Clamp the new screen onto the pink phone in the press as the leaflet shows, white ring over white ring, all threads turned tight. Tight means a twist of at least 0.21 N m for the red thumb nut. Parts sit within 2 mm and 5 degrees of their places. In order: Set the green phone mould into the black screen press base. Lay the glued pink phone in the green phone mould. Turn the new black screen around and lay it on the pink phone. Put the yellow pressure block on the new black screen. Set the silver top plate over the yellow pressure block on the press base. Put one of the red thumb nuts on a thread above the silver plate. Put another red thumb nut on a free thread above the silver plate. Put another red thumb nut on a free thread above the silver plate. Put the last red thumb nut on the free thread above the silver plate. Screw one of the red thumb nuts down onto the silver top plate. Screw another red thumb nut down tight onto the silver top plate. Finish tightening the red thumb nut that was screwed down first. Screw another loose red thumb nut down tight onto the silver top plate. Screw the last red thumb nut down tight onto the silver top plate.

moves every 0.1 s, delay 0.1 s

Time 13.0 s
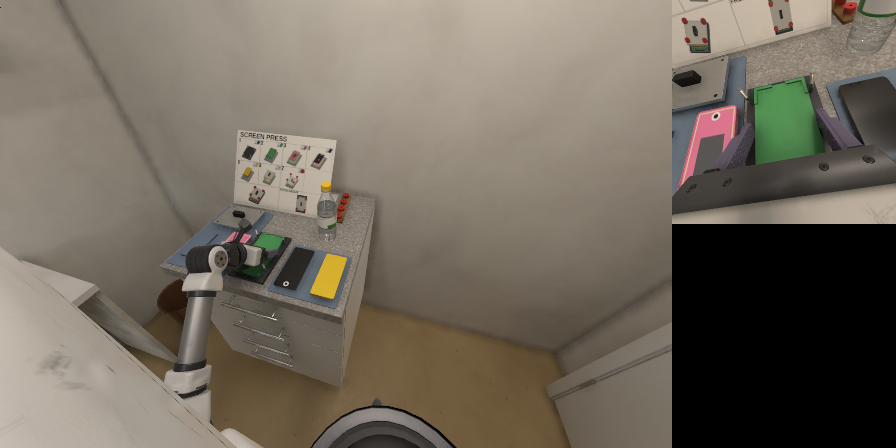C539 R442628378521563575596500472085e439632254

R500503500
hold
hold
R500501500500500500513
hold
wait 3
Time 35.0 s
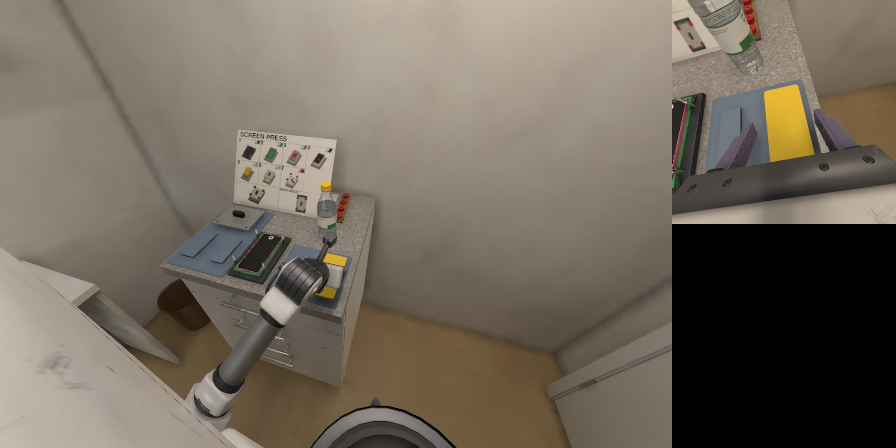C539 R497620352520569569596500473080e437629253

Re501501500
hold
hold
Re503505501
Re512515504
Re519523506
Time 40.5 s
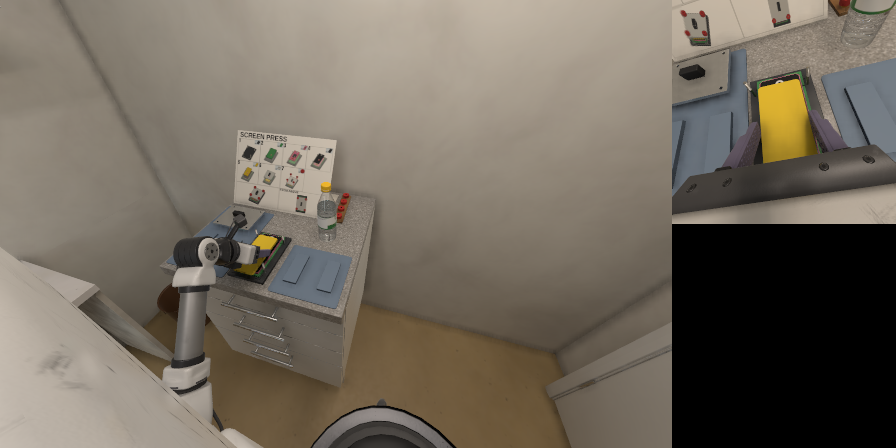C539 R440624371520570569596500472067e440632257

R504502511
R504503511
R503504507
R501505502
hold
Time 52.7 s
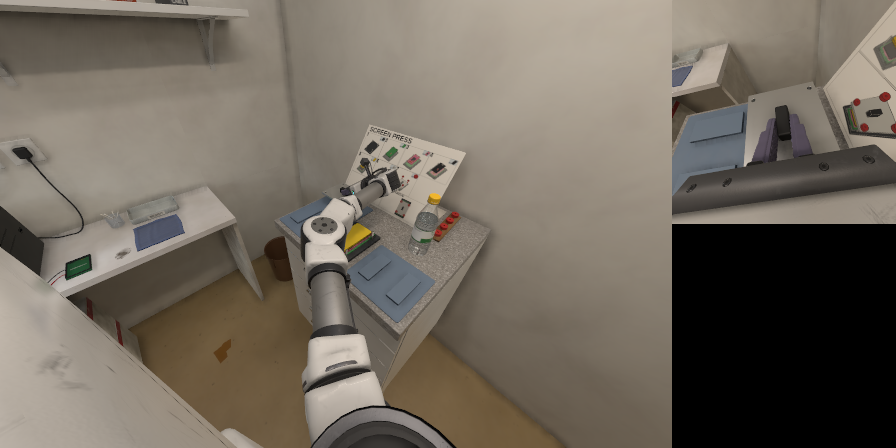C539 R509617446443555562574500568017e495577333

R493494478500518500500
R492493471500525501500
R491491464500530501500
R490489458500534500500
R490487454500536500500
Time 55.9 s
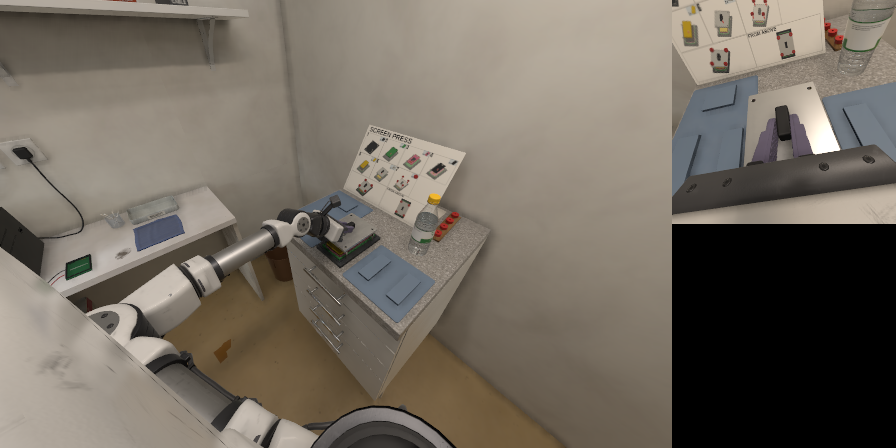C539 R512616390562555556567500426017e427574281

R501504499
R499503499
hold
R500499500
hold
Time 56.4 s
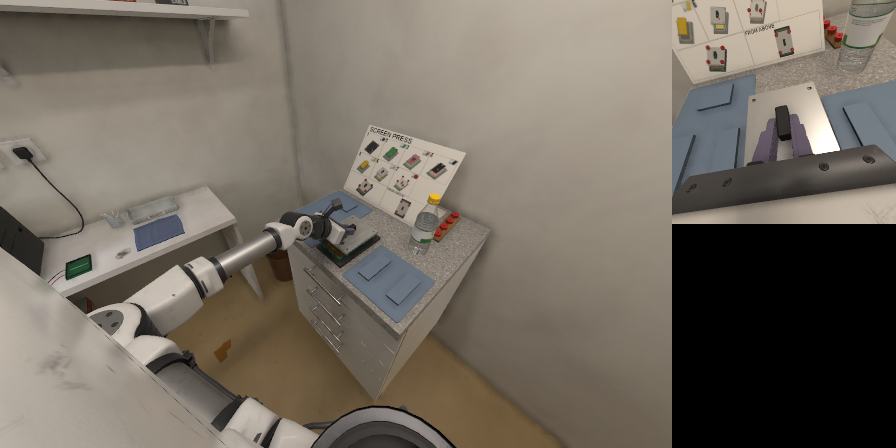C539 R513618389562555556567500426017e427575281

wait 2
R499502500
R500506500
R500508499
R500507499
R500505500
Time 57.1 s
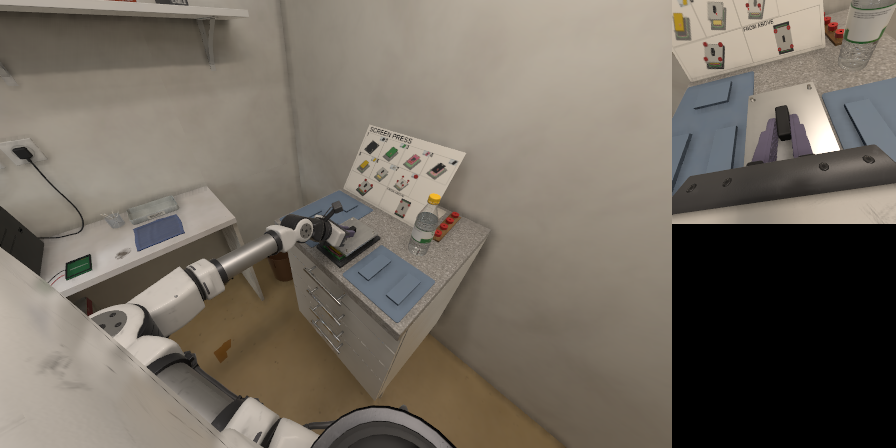C539 R513620389562555556567500426017e427576282

R501502501
R500502501
R499502501
R498502500
R498502499
R499502498
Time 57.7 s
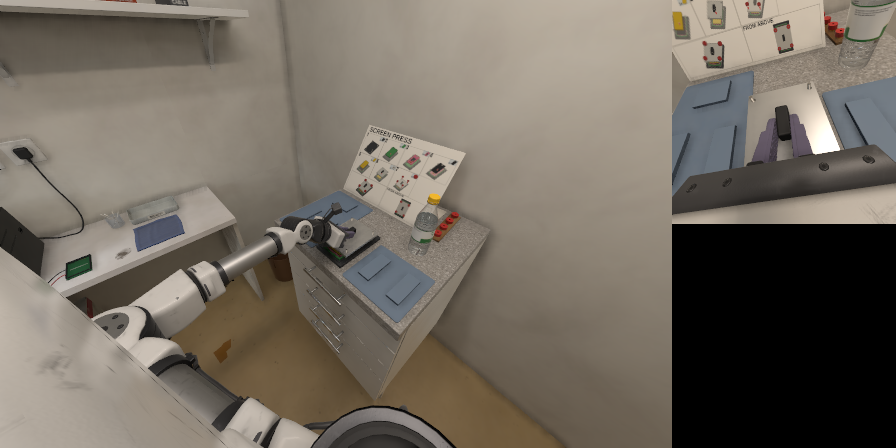C539 R512621390562554556567500426017e427578282

R501501497
R502501498
R503501500
R502501501
R502501502
R501501501
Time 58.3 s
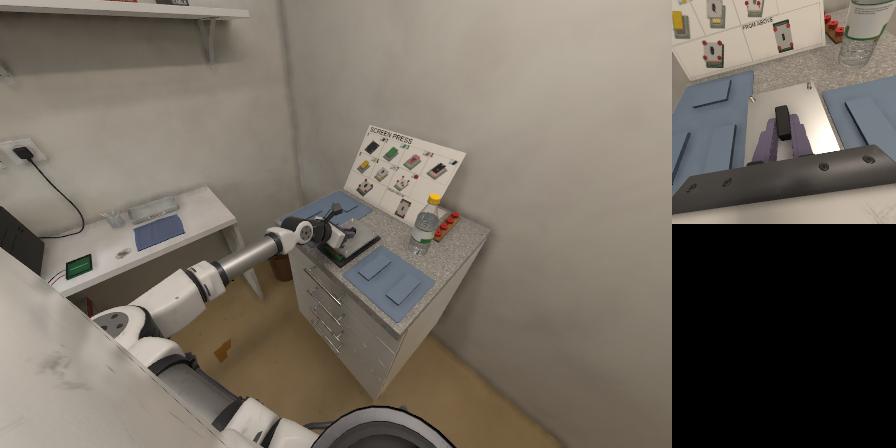C539 R513621390562554556567500426017e427577282

R500501500
hold
hold
R500501500500500500510
hold
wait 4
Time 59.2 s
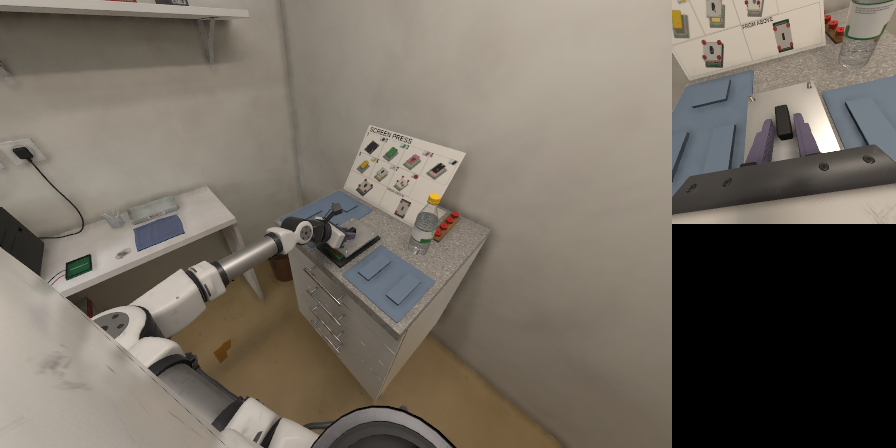C539 R513622390562555556567500426027e427577282

R500500500
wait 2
R500496500
R501491499500500500503
R503485499500499500500
R506483498500497500500
R512485496500494501500
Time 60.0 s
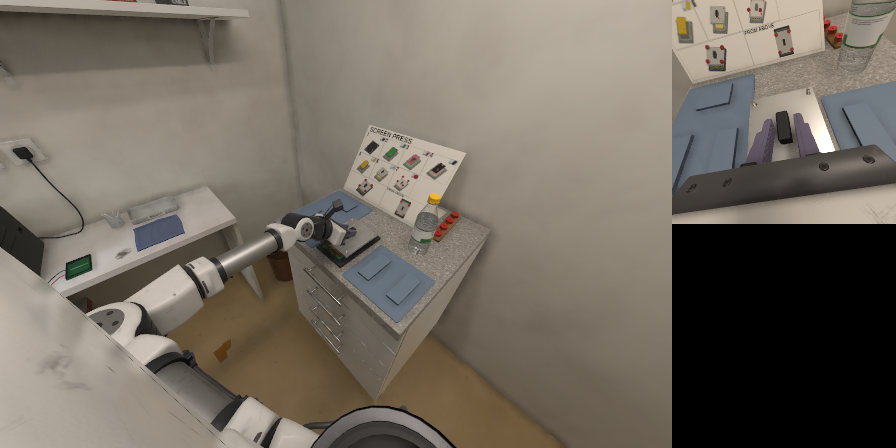C539 R514617389562554557568500427027e427575282

R518489492500492501506e509451506
R523494489499491500500e507473506
R526499488499490499500e501515507
R525500490500489499500e499539509
R525500490501488500500
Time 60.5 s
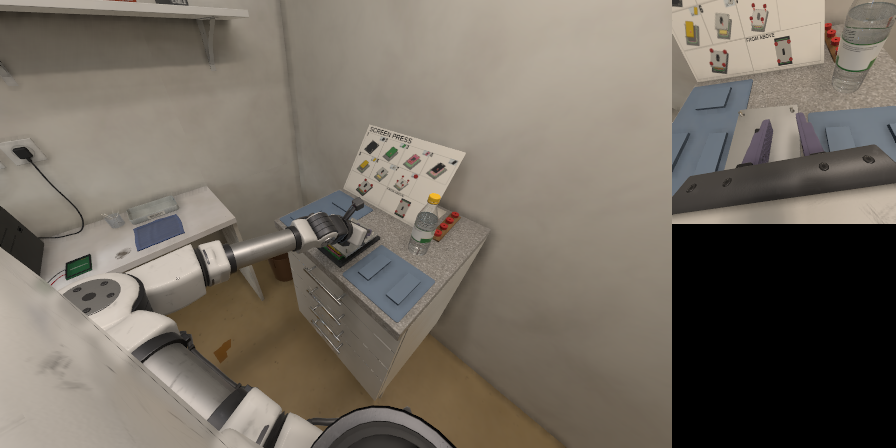C539 R524613384551555565579500438033e430562285

R532503485500486500500
R539505481500483500503e522541534
R542507479500483500500e530532541
R542507477501484500500e539525545
R542508477500484500500e546518548
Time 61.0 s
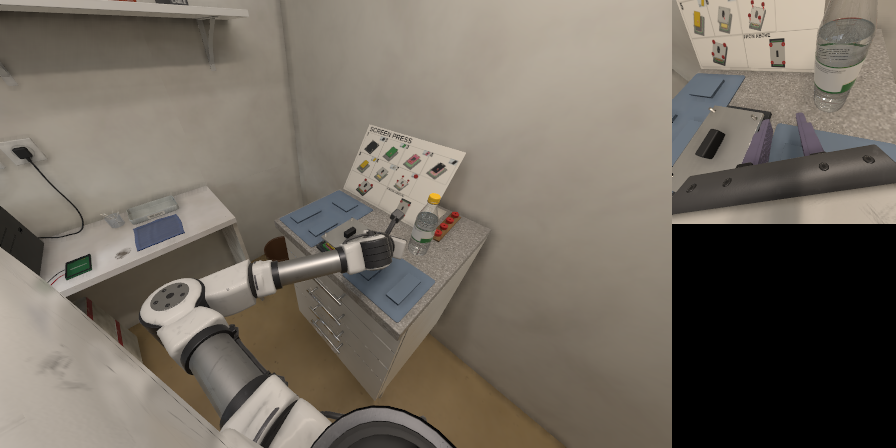C539 R543616375532555577592500462033e437584298

R543508478500485500500
R545508481500487500500
R546508484500489500500e564499542
R548506490500491500500e567474539
R549503497500492500500e569460533
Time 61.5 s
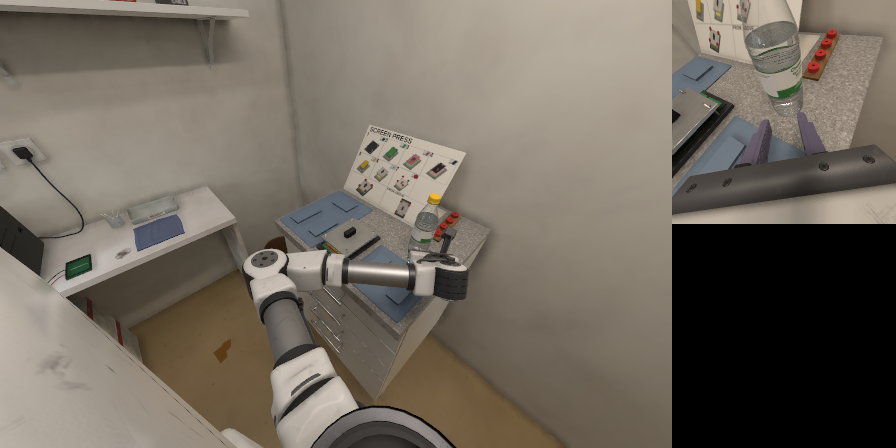C539 R567620365513555582599500485036e466590322

R549501507500495500500e564456524
R547500516500497500500
R542498526
R537498533
R529499541
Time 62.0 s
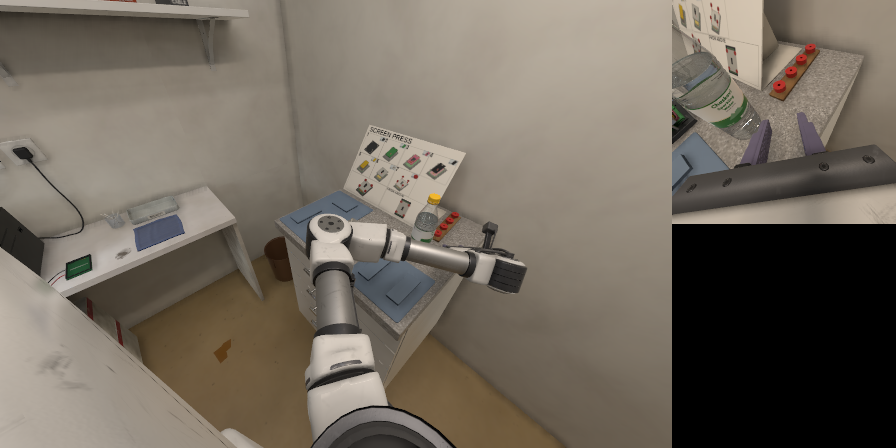C539 R592620373506555583600500492036e497576334

R523500546
R515501549
R509502548500502500500
R504502542e507493501
R501502534e506493500
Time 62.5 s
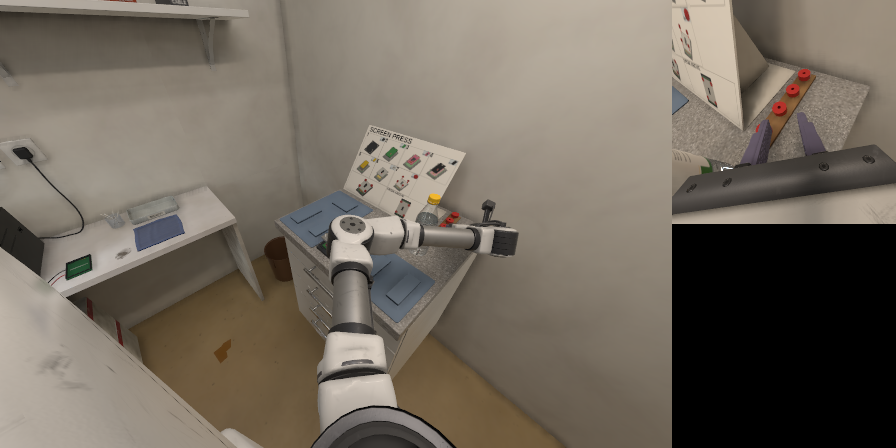C539 R601621397507555583600500492036e508577335

R500501523e503498500
R499503513
R499501506
R499500503
hold
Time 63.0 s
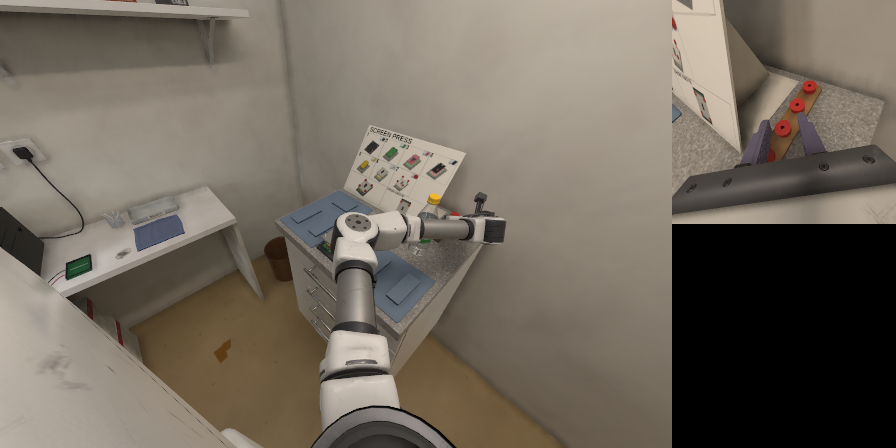C539 R602621405507555583600500491036e511576335

hold
hold
R498504502
R497509505
R496514507
R497516508
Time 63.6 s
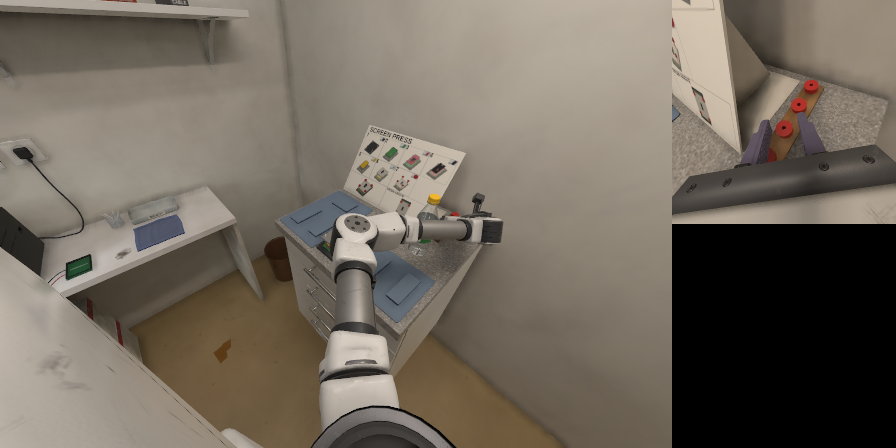C539 R601623407508555583600500491036e510577335

R498514507
R500511505
R500506502
hold
hold
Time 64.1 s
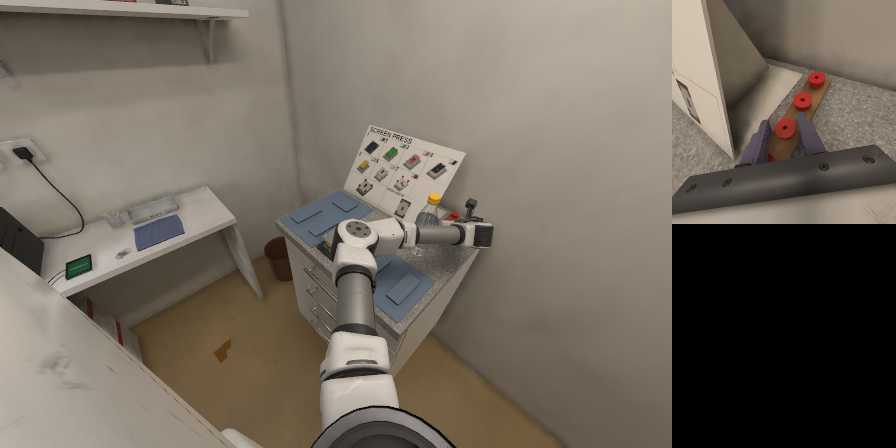C539 R600629410508555583600500491036e511580335

R500500500500500500492
hold
hold
hold
R500500500500500500492
hold
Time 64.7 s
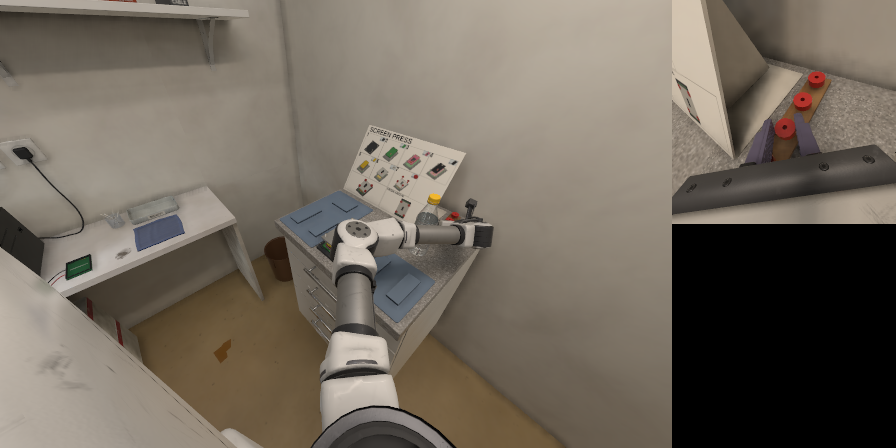C539 R600629410508555583600500491028e511580335

hold
hold
R500495500500500500492
R500489500
R501483497
R502480492
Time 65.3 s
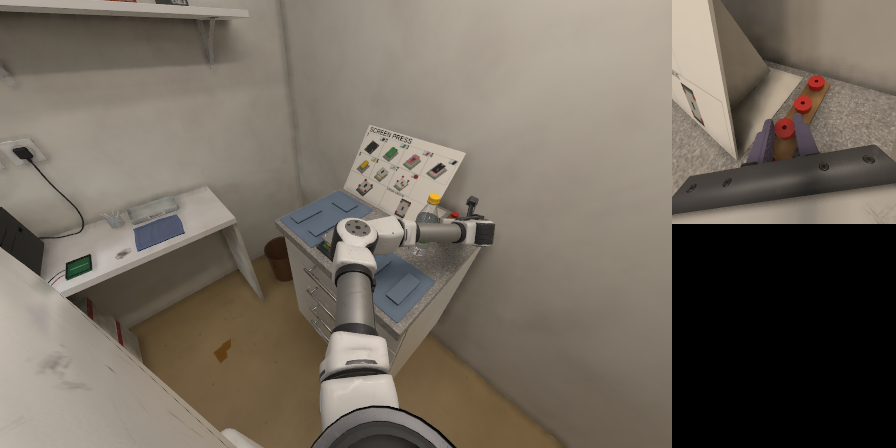C539 R600626409508555583600500491026e511579335

R503482482
R504486472
R501493460500502500500
R495496452500503500500
R487498450500504500500
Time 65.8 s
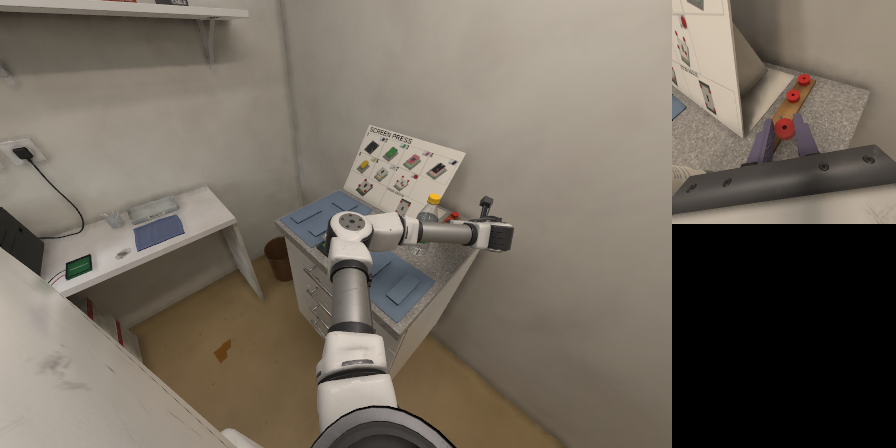C539 R601619395510555583599500489026e508575335

R480499451499505500500e472490497
R473500453499506500500
R467500457500506501500
R462498463500506500500
R458498470499505500500
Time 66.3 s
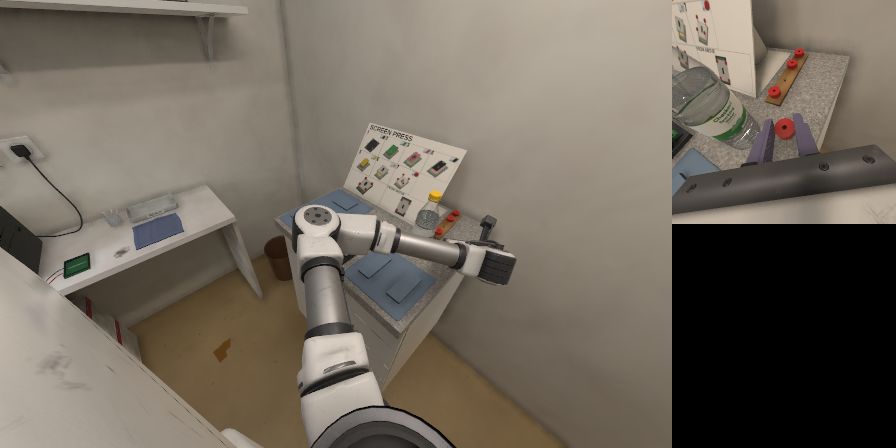C539 R588616370518555582598500479026e491570333

R456497481499503500500e452491484
R456496492500502501500
R454495504
R452495515500499500500
R453493524e455490469
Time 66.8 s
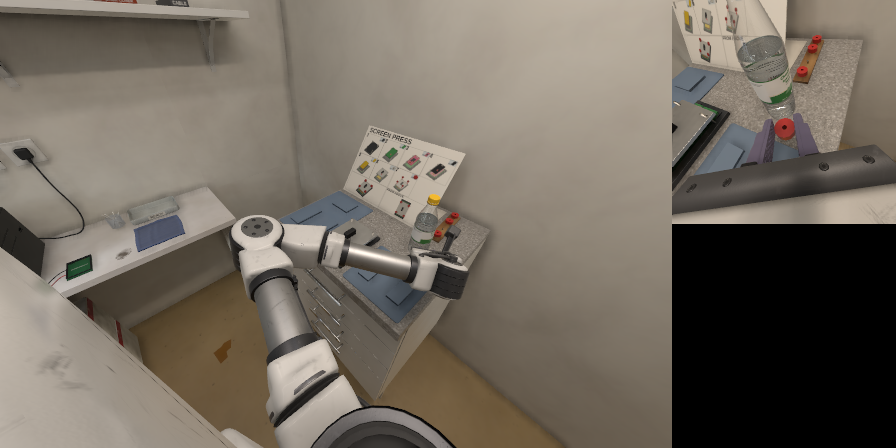C539 R564616365521555581597500474026e466569323

R454492529500499500500e460488468
R455491532e466490469
R457491533500499500500e472491472
R457492534e476493474
R457493534e480493476
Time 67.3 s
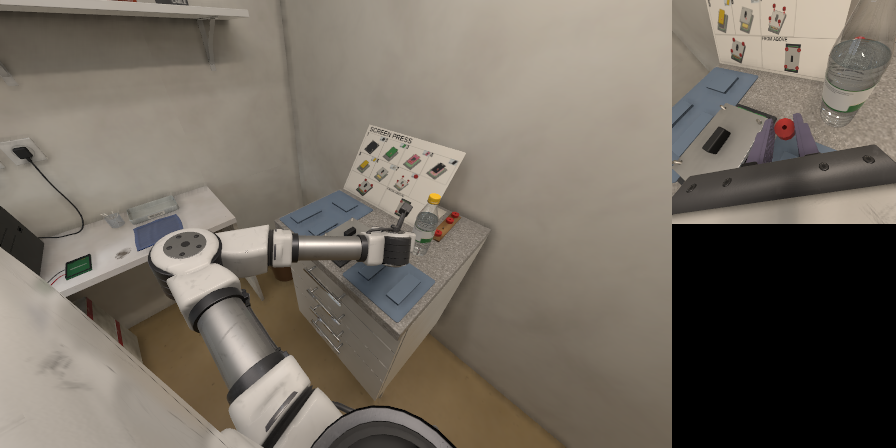C539 R541611381520555581597500476026e446563307

R458494534e484493479
R459496534e488493483
R462499532
R467503528
R477509519
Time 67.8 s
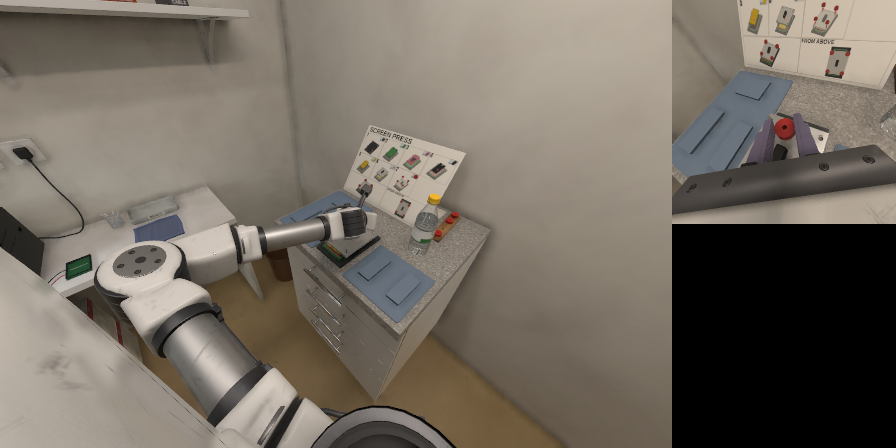C539 R519610398520555581597500476026e438560297

R486512512
R493512506
R498509502
R500506500e501500501
Re501498501
